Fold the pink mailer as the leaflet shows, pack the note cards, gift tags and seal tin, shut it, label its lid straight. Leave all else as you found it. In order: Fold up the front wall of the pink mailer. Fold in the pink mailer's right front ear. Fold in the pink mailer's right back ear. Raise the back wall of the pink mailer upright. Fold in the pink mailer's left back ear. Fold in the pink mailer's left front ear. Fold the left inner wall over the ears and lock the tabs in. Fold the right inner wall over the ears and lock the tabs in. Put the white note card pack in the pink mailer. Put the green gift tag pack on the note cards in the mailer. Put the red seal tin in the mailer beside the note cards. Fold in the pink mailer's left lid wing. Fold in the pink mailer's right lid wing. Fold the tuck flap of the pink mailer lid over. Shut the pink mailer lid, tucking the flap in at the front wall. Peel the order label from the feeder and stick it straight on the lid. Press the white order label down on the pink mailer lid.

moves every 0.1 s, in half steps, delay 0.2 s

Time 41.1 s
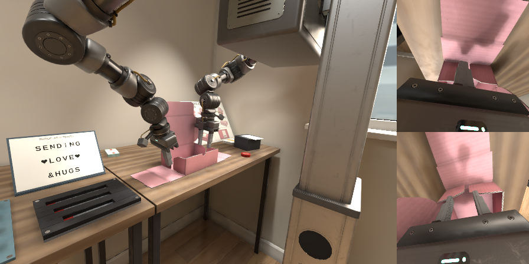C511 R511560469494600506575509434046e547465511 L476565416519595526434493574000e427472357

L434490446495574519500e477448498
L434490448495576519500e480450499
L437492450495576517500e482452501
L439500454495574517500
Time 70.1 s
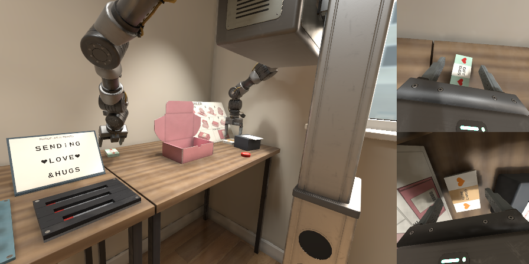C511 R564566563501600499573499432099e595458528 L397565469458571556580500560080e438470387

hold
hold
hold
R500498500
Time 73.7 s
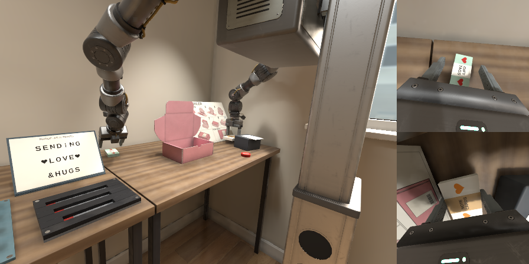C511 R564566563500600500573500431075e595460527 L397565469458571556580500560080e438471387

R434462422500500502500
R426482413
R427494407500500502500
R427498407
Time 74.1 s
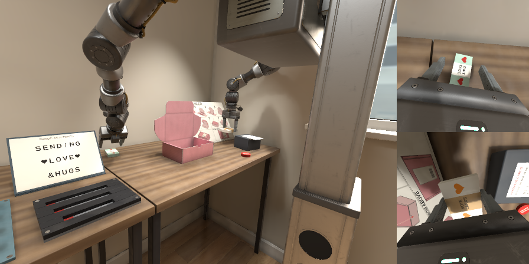C511 R553554552500600501573501431075e600450530 L397565469458571556580500560080e438470387

R425496407502500502500e455512498 L500500500
R425496405e447510497
R425494405502500502500
R425494407500500502500
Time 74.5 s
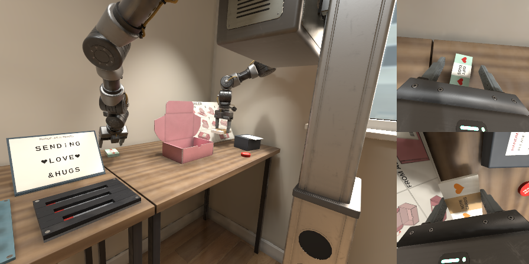C511 R539553534499600502573502431075e594453529 L397565469458571556580500560080e438470387

R425494407500500502500
R427496409500500502500
R427496407
R425496407
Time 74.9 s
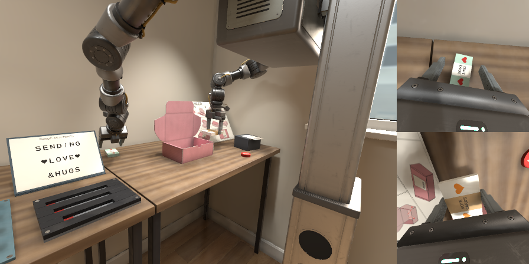C511 R524552515497600503573504431075e581456527 L397565469458571556580500560080e438470387

R425494407e401502468
R425498409e397492465
R431516419e407506457
R443542431e429530451
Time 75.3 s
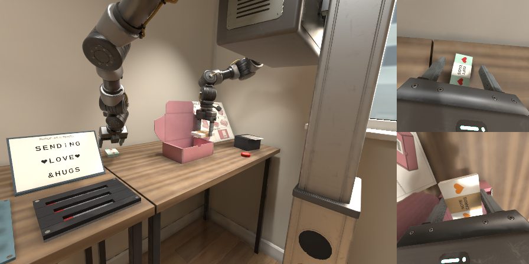C511 R510551497497600503572504431075e564460522 L397565469458571556580500560080e438470387

R464574457
R483594485
R498592500500500502500
R501570504
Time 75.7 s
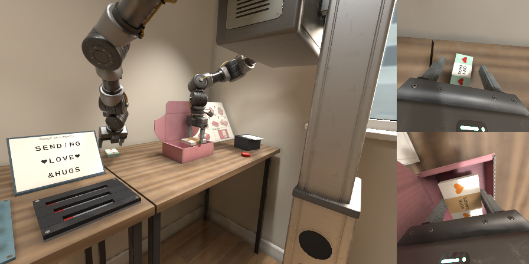C511 R500561485498600503573504431075e548464512 L397565469458571556580500560080e438470387

R501540504
R500516502500500500512
hold
R502498500
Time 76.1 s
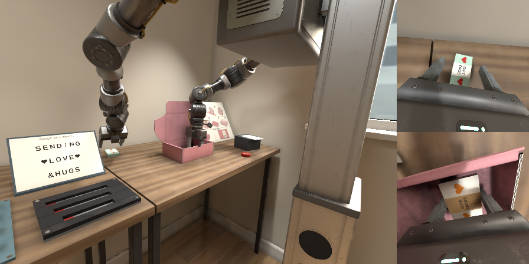C511 R499574485497600503572504431075e548472507 L397565469458571556580500560080e438470387

hold
hold
hold
hold
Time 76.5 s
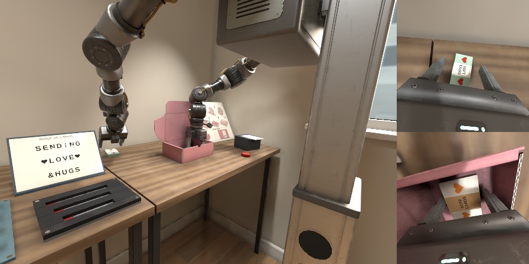C511 R500574485497600503572504431087e548472507 L397565469458571556580500560080e438470387

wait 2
R502456498 L502516500
R502410498 L504532501
R500382498 L506542501500502500500
R504392497e494428534 L504536501502502502464
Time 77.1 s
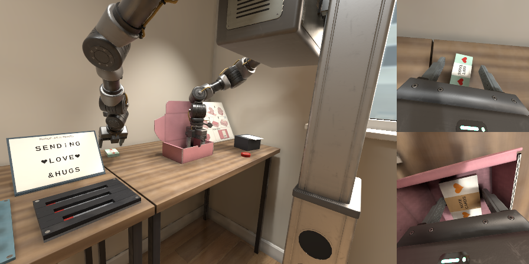C511 R500571485497600503573504431087e549471508 L397566469458571556580500560080e439471387

R504428497e490442522 L504526499
R502468500 L502514500500500500500
L498502498
L502498500
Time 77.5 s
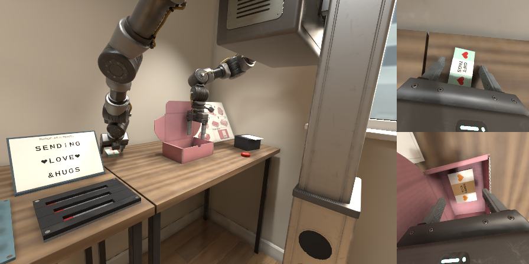C511 R500551485496600503572505431087e548459515 L399573470458571557581500559076e447479390

hold
hold
L498498500500500500493
L498498500500500500504
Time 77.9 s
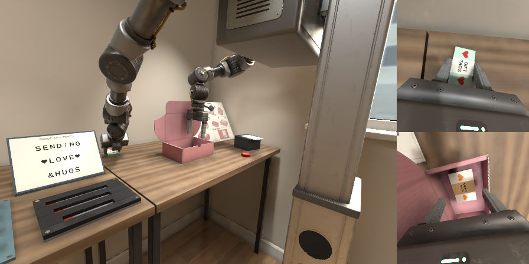C511 R500551485497600503572504431087e548458515 L398573469458571557581500559049e447479390

hold
hold
hold
hold
hold
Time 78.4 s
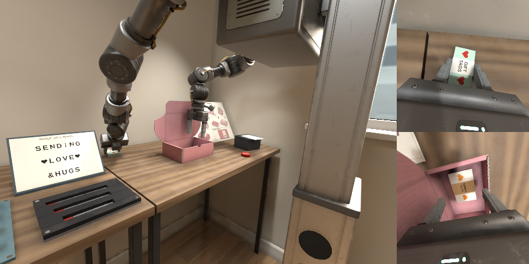C511 R500551485497600503572504431087e548458515 L398573469458571557581500559049e447479390

hold
R502498498
hold
hold
R500500500
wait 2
R543506503500500500493 L500486500
R588510505 L504468497
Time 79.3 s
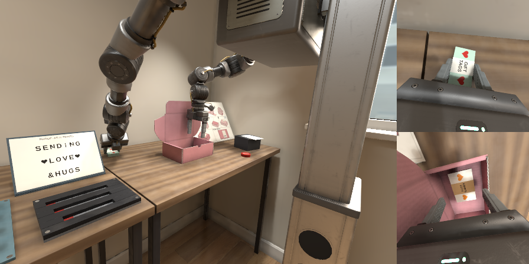C511 R500550484497600503572504431087e548458515 L398573470458571557581500559049e447479390

R615512509 L516444485
R613510507500498502500 L540434473500502500500
R613512507500486500500 L567444466496514499500
R612512505500470498500 L592464466489530498500e450456448
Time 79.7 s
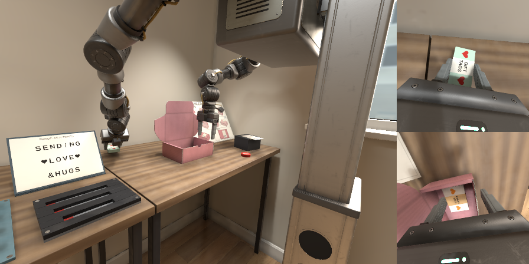C511 R516552486497600503573504431080e558460520 L400566468458571557581500559049e439473386

R613514507499452496500 L608480465485548496500
R613514509499438496500 L612482468485558496500e468474455
R613514509499430496500 L612484468489562498500e473474464
R613512509499428496500 L612484468491564497500e479486463
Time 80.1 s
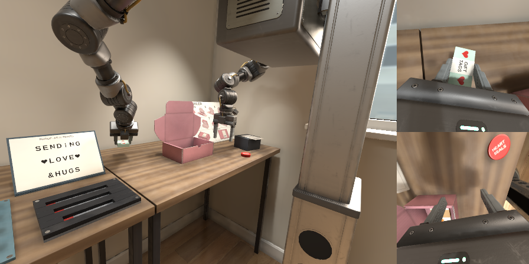C511 R539555487497600502587504450080e577460525 L418558461472575560592503540049e428462376

R612518505499426496500 L612484468493564497500e483484471
R606524504497428496500 L612484468497566496500e486484478
R575538499497436496500 L612484466502566498500e490494477
R538548495498446498500 L612484468506566497500e495500481
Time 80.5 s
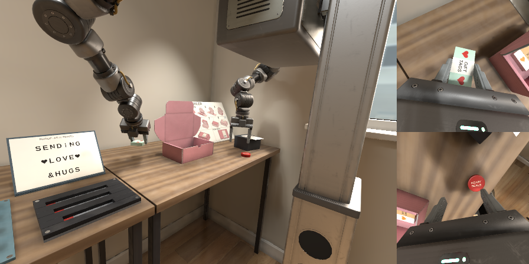C511 R561558489499600501600501497080e598459527 L440555456499579562600503499049e424458369

R509538492500466498500 L613486470508564497500
R499518496 L608484479511562496500
R498502500500498500500 L605488506513558496500
L598492540513552496500
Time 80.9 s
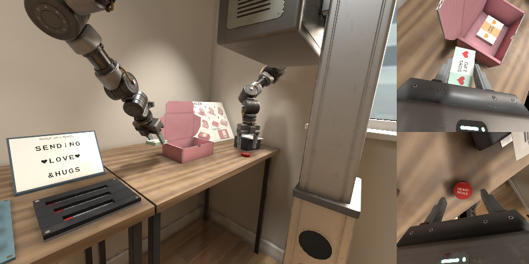C511 R568566488501600500596499528080e606461526 L462552450527576559590503456049e422457366

R502500500 L590496572510534496500
L578498588
L573500591
L570500589
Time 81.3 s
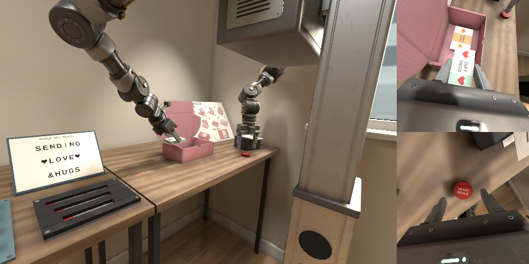C511 R568566488501600500596500528080e606461525 L481550459546571554573505432049e427459376

L570504587
L565514584
L548544565
L525576540
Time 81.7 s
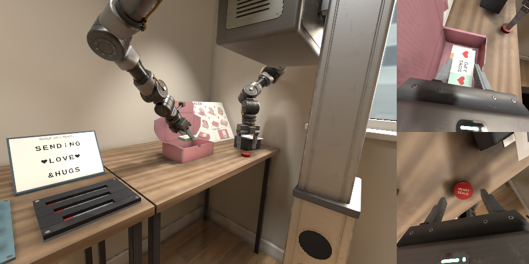C511 R568566488501600500596500528080e606461525 L494551477546571554573505432049e438463393

L505582517
R498498498 L499568504
L496540499
L500518498500500500512
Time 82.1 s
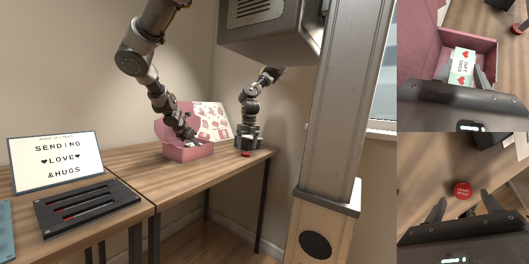C511 R568566488501600500596500528080e606461525 L499564485546571554573505432049e452472401

hold
L500500498
hold
hold
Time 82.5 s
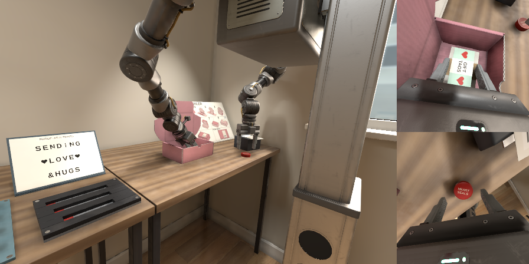C511 R568566488501600500596500528080e606461525 L499568485546571554573505432061e455476401

hold
hold
hold
hold
hold
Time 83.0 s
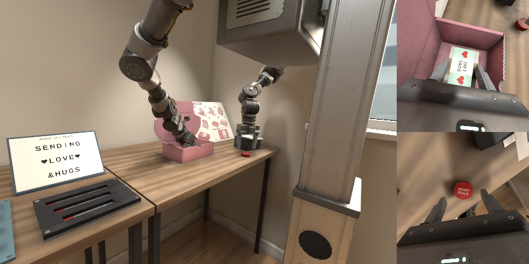C511 R568566488501600500596500528080e606461525 L499568484546571554573505432061e455476401

R500516500 L502466498
R502534502 L504432497e456448502
R504544501 L502410498
R503542504500500500465e493518493 L503416495
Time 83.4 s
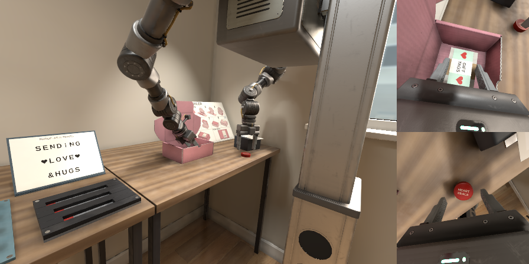C511 R568568488501600500596500528080e606462525 L499564484546571554573505432061e454475401

R500528502 L504444497
hold
hold
R500496500
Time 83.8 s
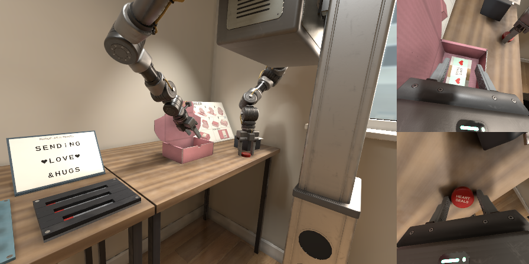C511 R568575489501600499596499528056e605466524 L500550484545571554573505432061e445463401

R500496500500500500492 L500500500
hold
hold
R500486500 L492500475485476484460
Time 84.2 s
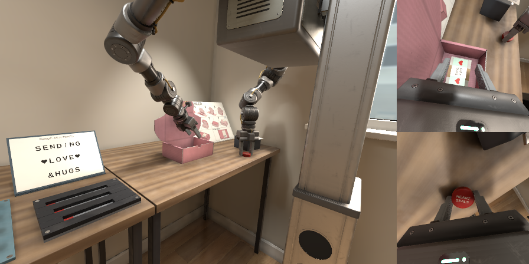C511 R568574489501600499596499528050e605466524 L500550484546571554573505432061e445463401

R498468498 L484500452468450467460
R480440491 L479500437458434457460
R456424479 L479498437458434457460
R422432473500506500500 L479500435458434457470
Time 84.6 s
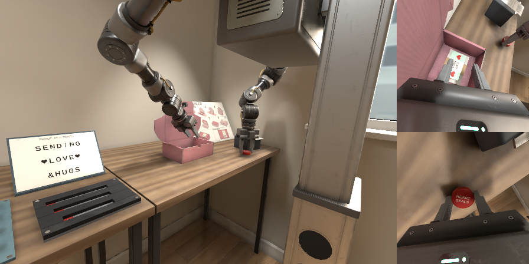C511 R568570489501600499596500528050e605464524 L498550478544572554585486450037e442465396

R399454469502514500500 L479500437460434456500
R385466467502518502500e365500495 L479502439460432456500
R383468468502520502500 L478500441460432458500
R385466467500520502500 L472498442460432458500e477512439
